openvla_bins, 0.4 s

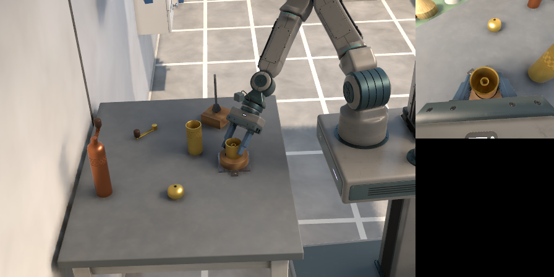R 78 29 1869, -43 90 -6, -77 -33 54, 49. Base. Camera 1175, -5 -81 -58

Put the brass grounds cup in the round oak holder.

128 133 132 128 128 128 91 128 128 128
